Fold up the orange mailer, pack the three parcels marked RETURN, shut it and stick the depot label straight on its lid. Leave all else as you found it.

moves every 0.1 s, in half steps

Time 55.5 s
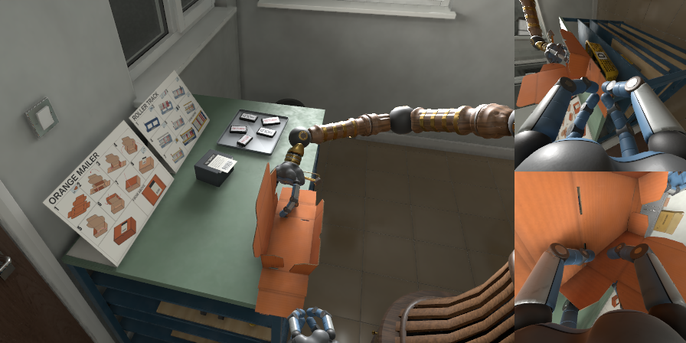C542 R514728455469556423426435482040t500473676i531500679m499532679r469500679e638686532 L530727358496542590572564473013t500517676i517500676m500485676r485500676e630701248

L502588476502476498500t500502501i503500501m500498501r498500501e562544519
L487584494500478498500t500506504i508500505m500491505r491499505
L479556517498482500500
L478524535498486500500
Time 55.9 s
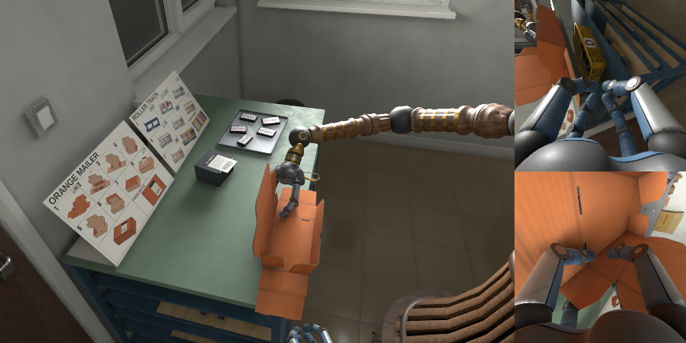C542 R514728455469556423426435482040t500473676i531500679m499532679r469500679e638686532 L528745355479541589576564488019t500520679i520500678m500481678r481500678e639710253

L477508541498490500500r498500501
L479504539498490500500
L486502524
hold
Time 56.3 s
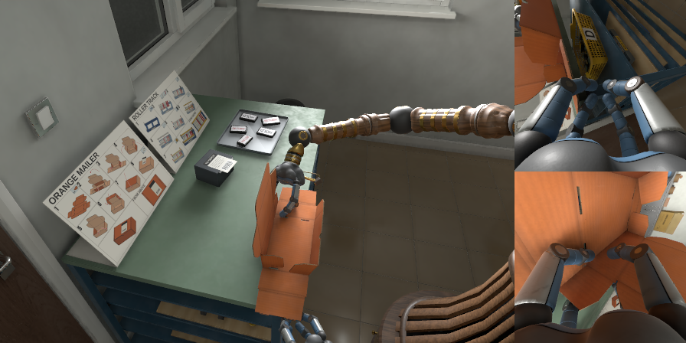C542 R514728455469556423426435482040t500473676i531500679m499532679r469500679e638686532 L523747362473542587577564493022t500521679i521500679m500479679r480500679e636712256

hold
hold
L502498500e495494495
Le483472479
